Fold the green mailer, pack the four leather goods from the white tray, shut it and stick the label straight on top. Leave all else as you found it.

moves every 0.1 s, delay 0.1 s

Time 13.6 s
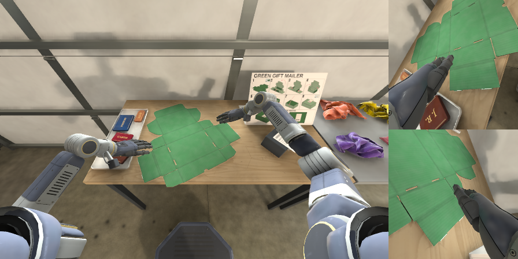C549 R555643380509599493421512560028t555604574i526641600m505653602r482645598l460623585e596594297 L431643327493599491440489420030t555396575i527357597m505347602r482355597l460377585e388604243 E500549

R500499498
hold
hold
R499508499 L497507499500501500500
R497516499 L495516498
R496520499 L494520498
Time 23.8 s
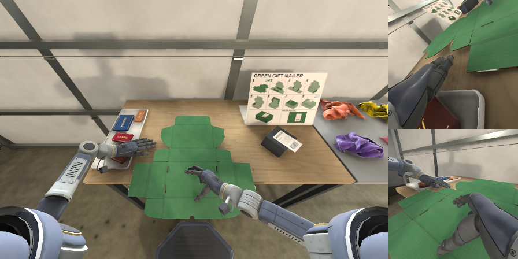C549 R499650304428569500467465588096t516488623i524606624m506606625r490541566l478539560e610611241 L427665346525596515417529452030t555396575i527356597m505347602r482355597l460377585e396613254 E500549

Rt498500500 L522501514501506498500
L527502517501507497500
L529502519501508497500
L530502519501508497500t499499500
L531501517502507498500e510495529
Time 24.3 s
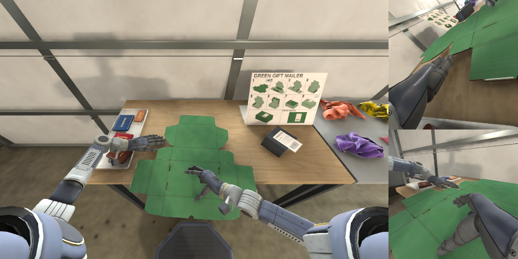C549 R499650304428569500467465588096t515488623i524606624m506606625r490541566l478539560e610611240 L440666355532594512413534463030t555396575i527356597m505347602r482355597l460377585e399613266 E500549

L532500514502507499500t501500500e510494526
L530500511501507499500t501500500e511495524
L527500508500506500500t502501500
L520499505500504500500
R500500499 L509499502
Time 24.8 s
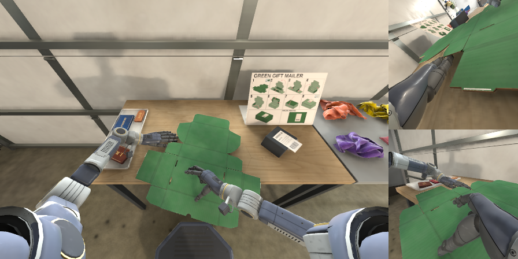C549 R499650304428569500467465588096t515488623i524606624m506606625r490541566l478539560e610611240 L456667362535593509410536475030t556396575i527356597m505347602r482355597l460377585e405611280 E500549

Lt499500500
hold
hold
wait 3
Rt499500500 L499500500
hold
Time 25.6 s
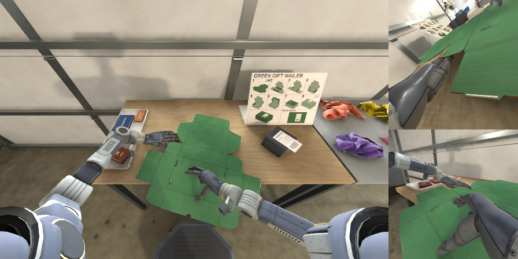C549 R499651304428569500467465588096t515488623i524606624m506606625r490541566l478539560e610611240 L457667362535593509410536475030t555396575i527356597m505347602r482355597l460377585e406611281 E500549

L500499499
hold
R500500500500500500500
R500503501494500498500
R499506503488501495500e503497525
R498505504484501494500e504495534
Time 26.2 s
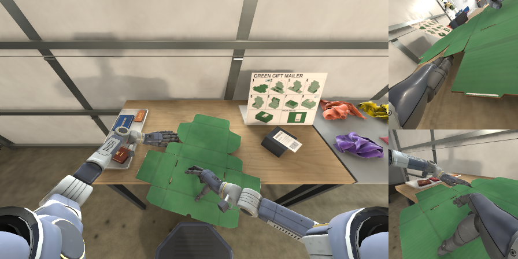C549 R499652304430571496466472590096t515488623i524606624m506606625r490541566l478539560e610610242 L457667363535593509410536475030t555396575i527356597m505347602r482355597l460377585e406611281 E500549

R499502504484500494500e504492537
R499501502484500494500 Lt502500500
R499502501484500494500t500501500 Lm500499499
R499503500489500495500 Lt500499499
R500504499495500497500t501500500m496498501 Lt500499499m500498497
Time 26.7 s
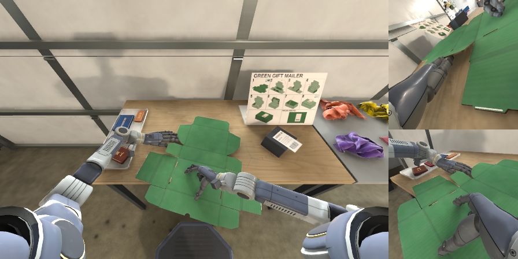C549 R498652305437574476465501594096t514488623i524606624m510608624r490541566l478539560e612606261 L457667362535593509410536475029t556397575i527356597m504348604r482355597l460377585e406611281 E500549

Lm500498497
Lt501500499m500497497
Rm494498501 Lm500498498
Rm494497502 Lm501498498
Rm493497502 Lm501498497
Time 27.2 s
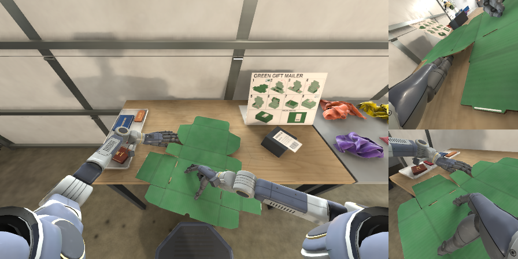C549 R498651306437574475466502594096t515488623i524606624m510608624r490541566l478539560e612606263 L457667362535593509410536475029t555396574i527356597m504347603r482355597l460377585e406611281 E500549

Rm493497502 Lm501497497
Rm492497502
Rm492496501 Lm500497497
Rm491496501 Lm500497496
Rm491496501
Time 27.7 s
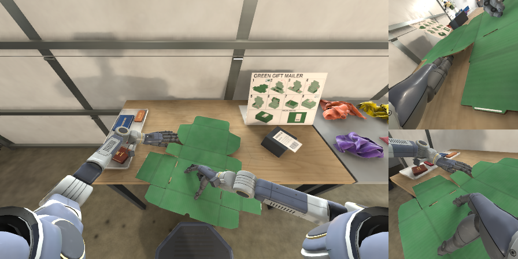C549 R498651306437574476465501594096t515488623i524606624m508607625r490541566l478539560e612606262 L457667363535593509410536475030t556396574i527356597m504346602r482355597l460377585e406611281 E500549

hold
Rm491496501
Lm501499498
Rm492495501 L506498502501503497500m501498497
L517496506501507494500m501499497
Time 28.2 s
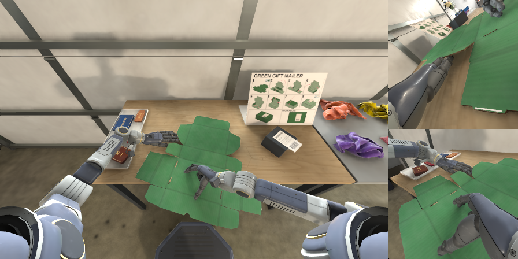C549 R498651306437574476465501594096t515488623i524606624m507607625r490541566l478539560e612606263 L457667363535593509410536476029t556396574i527356597m504347603r482355597l460377585e406611281 E500549

Rm492495502 L527494510501511491500m500497495
L533493513501513488500t500499499m500496494
Rm493497502 L533493511501512488500i500498498
L529493508501510490500m500496493
Rm493498501 L520493504501506493500t501500500i499497497m500496493
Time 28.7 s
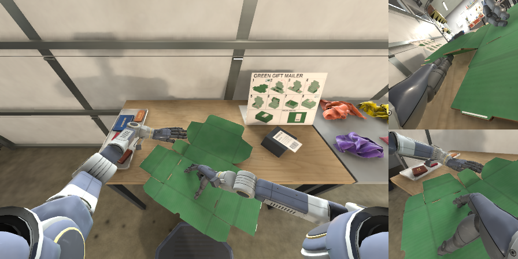C549 R498650306437574476466500594096t515488623i524606624m506605625r490541566l478539560e612606262 L473664368552585502415552495028t556396574i527357598m504348604r482355597l460377585e421606298 E500549

L510495501i499499499m500495492
Lt499500500m500494490
Rm493499501 L499498500500500500500i499501500m500493489
Li499500499m500492487
R501510498m493500501 Li499499498m500492486
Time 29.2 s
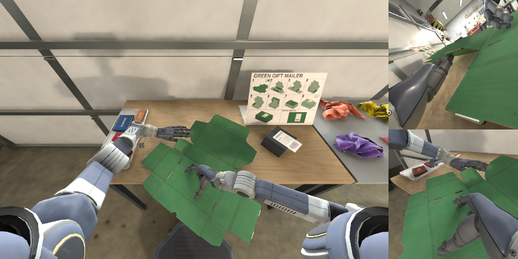C549 R498650306437574477466500594096t515488623i524606624m506605625r490541566l478539560e612606262 L477663369556583500417556499029t556396574i527357597m504348604r482355597l460377585e431602305 E500549

Lt499499500i499500499m500491485
L500499499i498500500m501492485
Rm494501501 Lm501493488
Li498500501
Lt501500500i497502502m501494492
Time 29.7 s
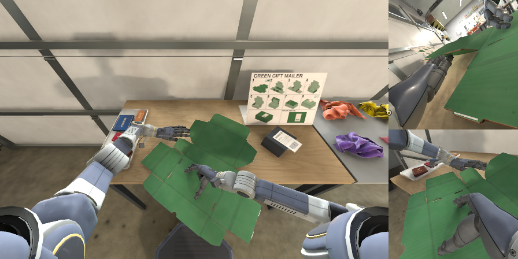C549 R498650306437574477466500594096t515488623i524606624m506605625r490541566l478539560e612606262 L477663369556583500417556499031t555396574i528353592m504345597r482355597l460377585e431602305 E500549

Rm493502501 Li497502503m501494493
Li497503504m501495494
Lt499500500m501495495
Rm493503501 Lt501500500i496504506
Li496505506m501495495
Li496505507m501496495
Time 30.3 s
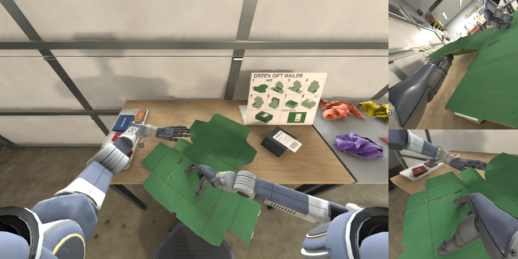C549 R498650306437574477466500594096t515488623i524606624m506605625r490541566l478539560e612606262 L477663369556583500417556499032t555396575i528354594m504345598r482355597l460377585e431602305 E500549

Rm493503501 Lt501500499i496506506
Lt501500499i496505506m501493491
Rm493504501 Lm502492491
Lm502492491
Li496505505m502495494
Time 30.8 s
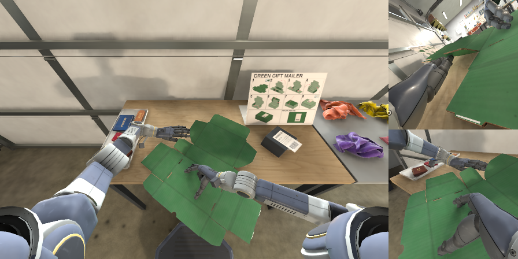C549 R498650306437574477466500594096t515488623i524606624m506605626r490541566l478539560e612606262 L477663369556583500417556498030t555396574i527356596m503346601r482355597l460377585e431602305 E500549

Li496506505m503494492
Li496505505
Rm493505500 Li496504504m503493491
Lm503494492
Rm492505499 Lm504495493
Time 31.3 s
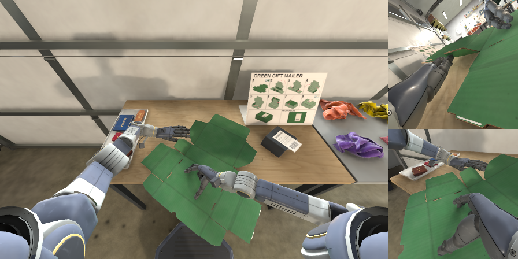C549 R498650306437574477466500594096t515488623i524606624m506605626r490541566l478539560e612606262 L477663369556583500417556498029t556396574i527357597m503347603r482355597l460377585e431602305 E500549

hold
Lt500499499i496503503m504493490
Rm492505500 Lm504492489
Lm505492489
Lt501500499i495503503m505492489
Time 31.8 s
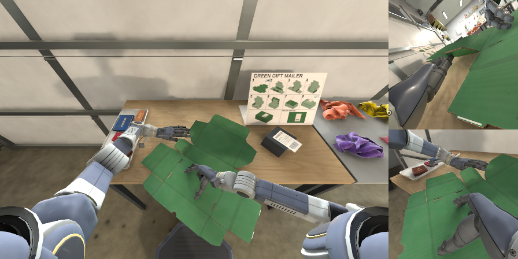C549 R498650306437574477466501594096t515488623i524606624m506606625r490541566l478539560e612606262 L477663369556583500417556498028t556396574i527357597m503348603r482355597l460377585e431602305 E500549

hold
Lm505492489
Rm493506500 Lm505491489
Lt500500501m505491488
hold
Rm492503500 Li495504505m506493491
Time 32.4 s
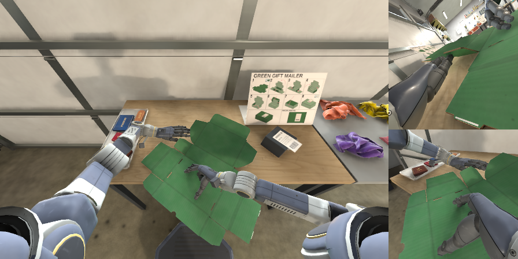C549 R498651306437574476466501594096t515488623i524606624m506609625r490541566l478539560e611606262 L477663369556583500417556498030t556396574i527356595m503346601r482355597l460377585e431602305 E500549

Rm492501500 Lt501500500i495505506m506492490
hold
Rm493499500 Lm507495493
Rm493498501 Lt498499499
Lm507496493
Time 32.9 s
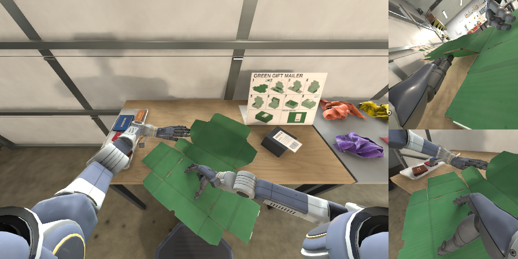C549 R498651305437574476465501594096t515488623i524606624m506610624r490541566l478539560e611606262 L477663369556583500417556498031t556396575i527355596m503345600r482355597l460377585e431602305 E500549

Rm493497501 Lt500500499m507495493
Rm493496502 Lm508495493
hold
Rm493495502 Lt502500500
Rm493495502 Lt503501500i496505505
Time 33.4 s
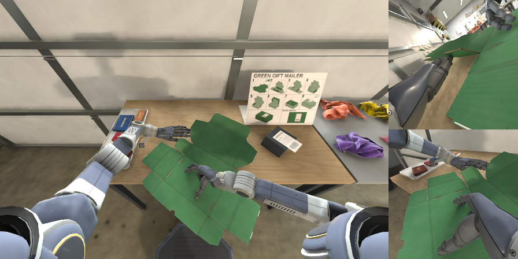C549 R498651306437574476465501594096t515488623i524606624m506610625r490541566l478539560e611606262 L477663369556583500417556498030t554396574i527356597m503346602r482355597l460377585e431602305 E500549

Rm493494502 Lt502500500
Lm509494492
Rm493493501
hold
Rm493493501 Lm509495492
Rm493493502 Lm508495493
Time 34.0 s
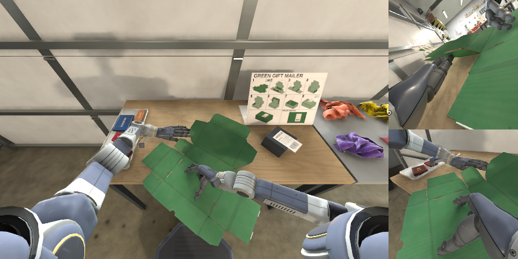C549 R498651306437574476465501594096t515488623i524606624m506608625r490541566l478539560e612606262 L477663369556583500417556498030t556396575i527357597m504346602r482355597l460377585e431602305 E500549

Rm493493502 Li494504505m508495492
Rm493493502 Li494504504m508494491
Lm508494491
Rm493492502 Lt500500499
Lm507493490
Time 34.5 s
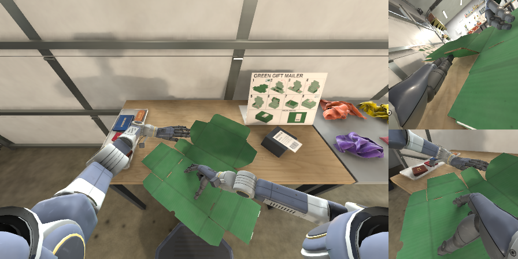C549 R498651306437574476465501594096t515488623i524606624m506607625r490541566l478539560e612606262 L477663369556583500417556498029t556396574i527357598m505347603r482355597l460377585e431602305 E500549

Lm507493489
Lt499499500
Lt502500500i494504504
Lt499499500m507493489
Rm493492501 Lm507493488
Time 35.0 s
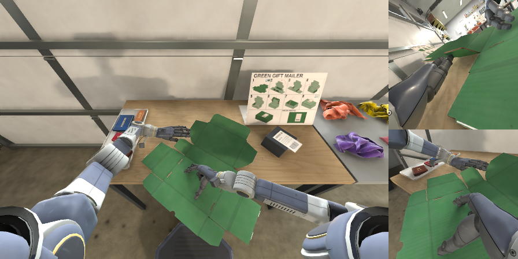C549 R498651306437574476465501594096t515488623i524606624m506607625r490541566l478539560e612606262 L477663369556583500417556498029t556396574i527357597m505347603r482355597l460377585e431602305 E500549

Li493503503m507493488
Lm507494489
Lm507493487
Lt501501500m506493487
Lm506492485
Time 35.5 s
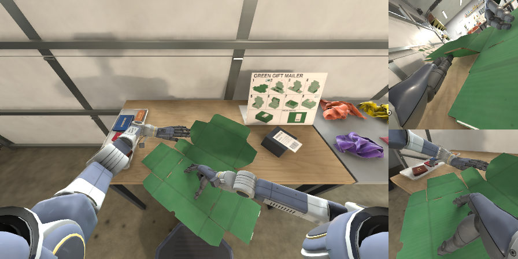C549 R498651306437574476465501594096t515488623i524606624m506607625r490541566l478539560e612606262 L477663369556583500417556498029t555396574i527357597m505347603r482355597l460377585e431602305 E500549

Rm494492502 Lm506491484
Lt500499500m506492486
Li494505506
Lm505493489
Lt501500500i494506507
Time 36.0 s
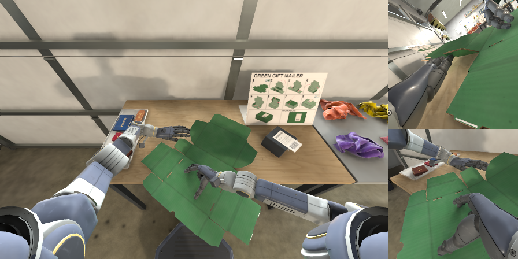C549 R498651306437574476465501594096t515488623i524606624m506606625r490541566l478539560e612606262 L477663369556583500417556498030t556396574i527355595m506347598r482355597l460377585e431602305 E500549

Rm493493502 Lm505492490
Lt502501500m504492491
Lt500500499
Lm504492491
Li494506507m504492491
Li494507507m504492492
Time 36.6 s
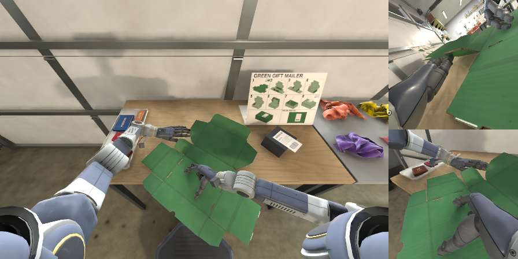C549 R498651306437574476465500594096t515488623i524606624m506606625r490541566l478539560e612606262 L477663369556583500417556498031t556396574i526355595m505347600r482355597l460377585e431602305 E500549

Lt502501500
Li495506506m503493492
Rm493494502 Lt503501500i495508507
Lt503501500i495508507m503492490
Li495507507
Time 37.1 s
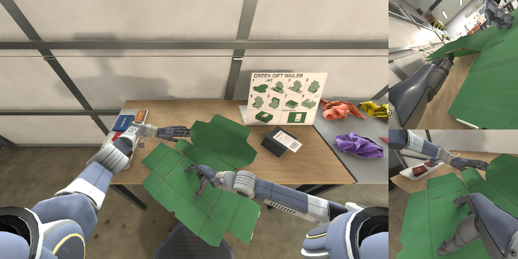C549 R498651306437574476465501594096t515488623i524606624m506606625r490541566l478539560e612606262 L477663369556583500417556498030t557397574i526357596m505348603r482355597l460377585e431602305 E500549

Lt501500500m503491488
Lt499499499m503493491
Lt498499499i496508508
Lt496498499m503493490
Li496507507m503492489
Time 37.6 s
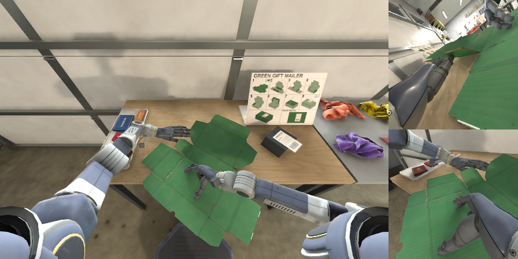C549 R498651306437574476465501594096t515488623i524606624m506606626r490541566l478539560e612606262 L477663369556583500417556498029t557397574i526358598m504349605r482355597l460377585e431602305 E500549

Lt499499500m503490487
Rm493495501 Lt497499500i502497498m501492489
Lt498499500i504494494
Li504494494m500497494
Lt500500499i502496496m499498496
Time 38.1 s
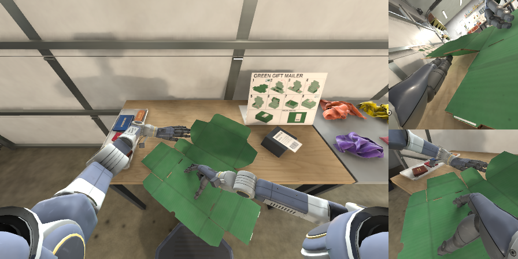C549 R498650306437574476465500594096t515488623i524606624m506606625r490541566l478539560e612606262 L477663369555583500417555498030t553395574i525359600m507341595r482355597l460377585e431602305 E500549

Li501498498
Lt501501500m499496494
Rm493496501 Lt500500501m499497496
Lt501500500
Lt501500500m500498497
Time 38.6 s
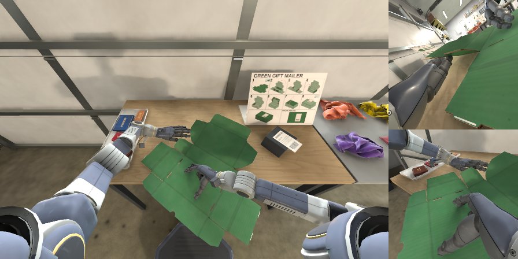C549 R498651306437574476465500594096t515488623i524606624m506606625r490541566l478539560e612606262 L477663369556583500417556498031t553395575i526357597m505342596r482355597l460377585e431602305 E500549

Lm500498498
Lt502501500m500499499
Lm500499499
Lt502501499m500501501
Rm493496502 Lm501501501
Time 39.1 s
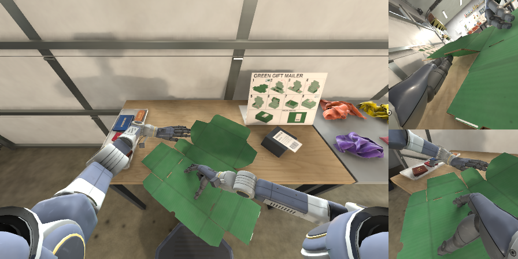C549 R498651306437574476465501594096t515488623i524606624m506606625r490541566l478539560e612606262 L477663369556583500417556498031t554396575i526357597m504344598r482355597l460377585e431602305 E500549

Lt502500499m501502502
Lt504501499
Lm502499499
Lt502500500m502499499
Lt502501500m503499499
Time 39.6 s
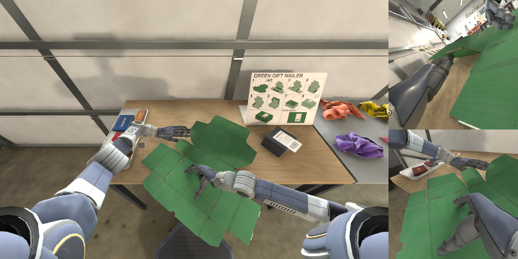C549 R498651306437574476465501594096t515488623i524606624m506606626r490541566l478539560e612606262 L477663369556583500417556498030t557397574i526357597m503348603r482355597l460377585e431602305 E500549

Lt501500500m503498498
Lt498499499
Lm503497497
Lm504497496
Rm493496501 Lt498499500m504497496
Lt497499500
Rm493497501 Lt496499500
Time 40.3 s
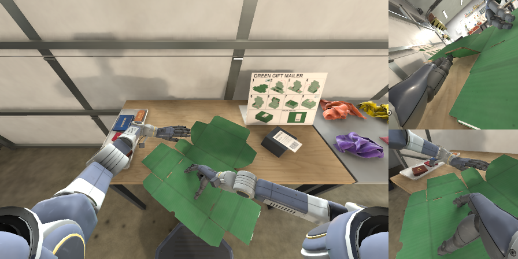C549 R498651306437574476465501594096t515488623i524606624m506606626r490541566l478539560e612606262 L477663369556583500417556498029t555396574i526357597m504348603r482355597l460377585e431602305 E500549

Lt496499500
Lt498499500m504497497
Lt501500500
Rm493497501 Lt500500499m504496496
hold
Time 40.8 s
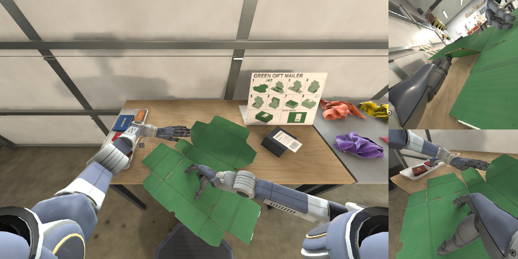C549 R498651306437574476465501594096t515488623i524606624m506606625r490541566l478539560e612606262 L477663369556583500417556498028t551395574i526357597m504347602r482355597l460377585e431602305 E500549

Lm503496495
Lt501500500
Lt503501501
Lt501500501m502498497
Lt499500500
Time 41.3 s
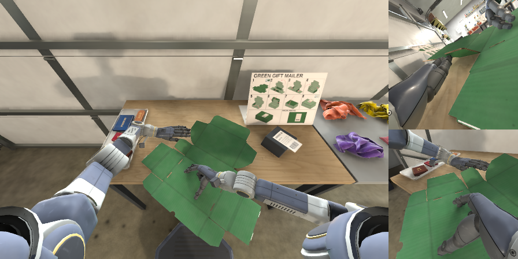C549 R498651306437574476465501594096t515488623i524606624m506606625r490541566l478539560e612606262 L477663369556583500417556498029t553395574i526357597m505345601r482355597l460377585e431602305 E500549

Lm502497496
Lm502497496
Lt501500500
Lm501499498
Rm493497500 Lt501500500m501498497
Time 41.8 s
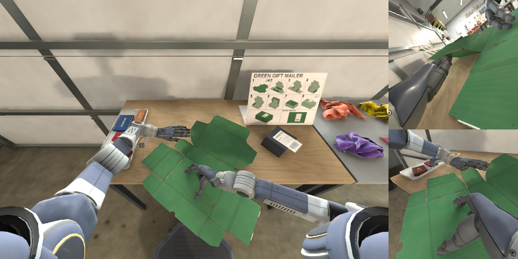C549 R498651306437574476465501594096t515488623i524606624m506606625r490541566l478539560e612606262 L477663369556583500417556498029t551395574i526357597m505346601r482355597l460377585e431602305 E500549

Lt500500499m501498497
L495498498
Rm493497501 L486497496t500499499m501498497
L477496495t501500500
Rm493496502 L472496493m500499499
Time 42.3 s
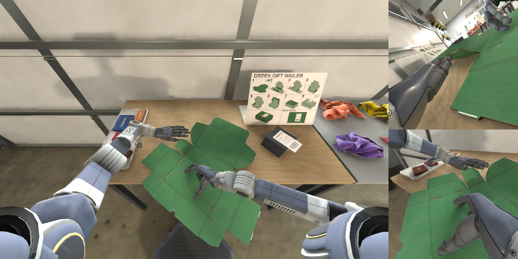C549 R498651305437574476465501594096t515488623i524606624m506607624r490541566l478539560e611606262 L473663368556583500417556498029t551395574i526357597m505345600r482355597l460377585e429602305 E500549

L473497493500499501500t502500500m499501502
L478496492499497504500t503501500m499502503
L483495491498496506500t503501500e465509475
L485494490498495506500e469505476
Rm494496502 L486493488497493509500
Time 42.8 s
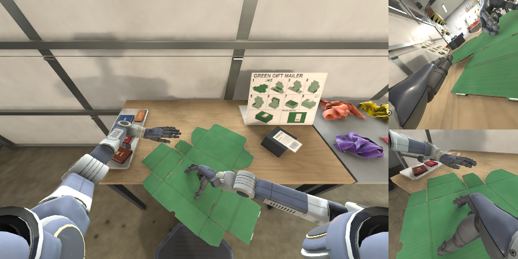C549 R498651306437574476465501594096t515488623i524606624m506607625r490541566l478539560e612606263 L460660365550586501414550493029t554396574i526357597m505346602r482355597l460377585e416604296 E500549

L486490486497491512500
L487488485497490513500
L490488484496490513500
L492488484496490514500
L493488485496489514500
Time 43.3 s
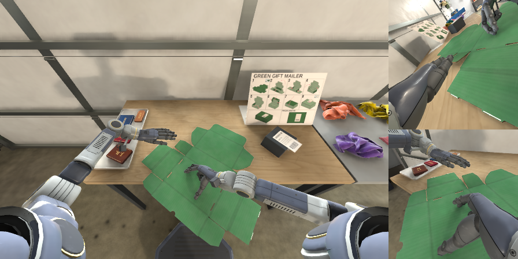C549 R498651306437574476465501594096t515488623i524606624m506607625r490541566l478539560e612606263 L452656357529596502408528474029t555396574i526357597m505347602r482355597l460377585e400606280 E500549

L494488485496489513500e480486486
L495489485496490513500
L496492486496490514500
L497495486496490514500
L497502488497492510500
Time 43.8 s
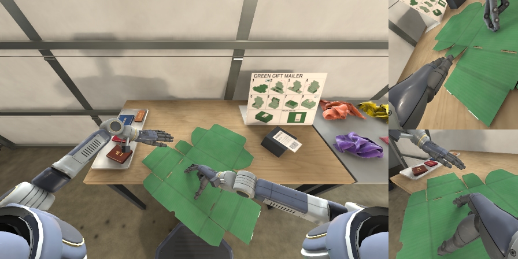C549 R498651306437574476466501594096t515488623i524606624m506606625r490541566l478539560e612606263 L448651349502600498411501455029t555396574i526357597m505347602r482355597l460377585e390599272 E500549

L497511491498494506500
L498517493499497503500
L498518495
L499512498e501502499
Le499499501
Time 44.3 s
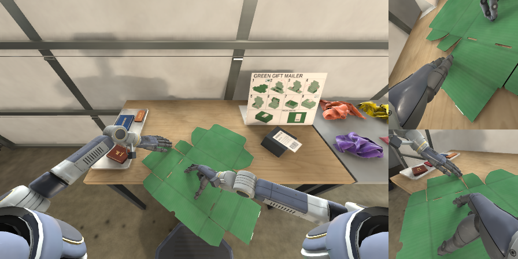C549 R498651306437574476465501594096t515488623i524606624m506606625r490541566l478539560e612606263 L447658345494600496415493448030t555396574i526357597m505346601r482355597l460377585e389599269 E500549

hold
hold
L501501500499500501500m500502502
hold
Lm499502503
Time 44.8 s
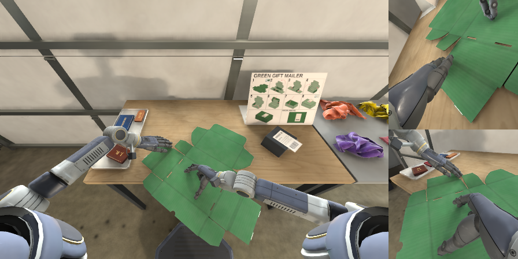C549 R498651306437574476466501594096t515488623i524606624m506606625r490541566l478539560e612606263 L447658345494600496415493448030t555396574i527356597m505346600r482355597l460377585e389598270 E500549

L500501499
Lm499503504
Rm494497501 Lm499502503
Lm500502502
hold
Lm500503503
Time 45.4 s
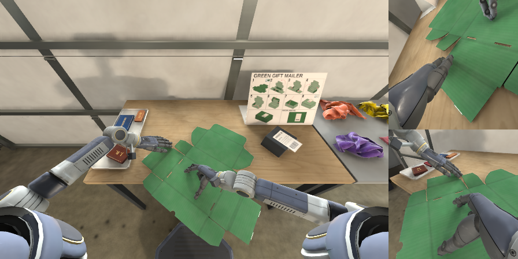C549 R498651306437574476466501594096t515488623i524606624m506606625r490541566l478539560e612606263 L447658345494600496415493448030t555396574i527356597m504345601r482355597l460377585e389599269 E500549

hold
R500508498 L497502496m500503503
R499508497 L491502489499499502500m500501501
R497507496m494497501 L486502484499498502500
R495507496 L484502481499497501500m501501500
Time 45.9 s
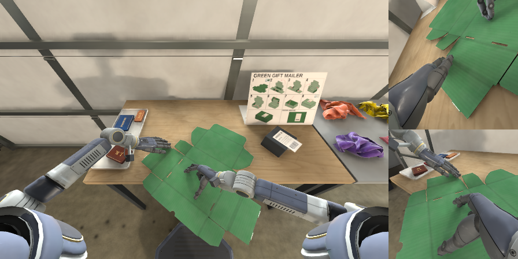C549 R498651306437574476466501594096t515488623i524606624m506606625r490541566l478539560e611606262 L444657343494600497415494447029t555396574i527356597m504347603r482355597l460377585e387599266 E500549

R495507496 L483502480498497501500m501502500
R496507496 L483501481498496501500
R496507496 L484501481499496501500m502501499
R496507497 L484500481499496501500m502503501
R497506497m494499501 L485500481499496501500e496495478
